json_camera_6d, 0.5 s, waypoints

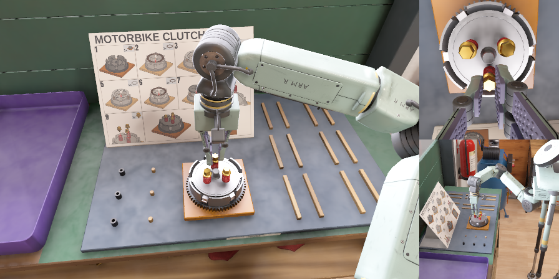R 13 31 624, 0 69 72, -100 2 -2, 13. Camera 590, 0 -69 -72
{"arm": {"position": [0.013, 0.031, 0.624], "rotation": [0.025, 0.719, -0.695, -1.000, 0.018, -0.017], "gripper": 0.013}}

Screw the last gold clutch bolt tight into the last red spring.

{"arm": {"position": [0.013, 0.030, 0.624], "rotation": [-0.878, 0.344, -0.334, -0.479, -0.631, 0.610], "gripper": 0.009}}
